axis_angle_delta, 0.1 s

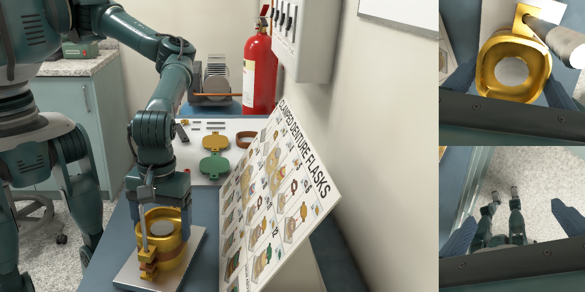R 378 -176 1225, 0 0 -100, 0 -100 0, 110. L 555 113 913, 1 -1 -100, -83 -56 0, 88. Base. Camera 1038 -150 1347, -69 58 -43, 65 76 0

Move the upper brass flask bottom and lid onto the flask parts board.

right position: 0.0 0.0 0.0
left position: 0.0 0.0 1.0; rotation: 0.28 -0.74 0.61 0.1; gripper: 7.8
base: 0.0 0.0 0.0
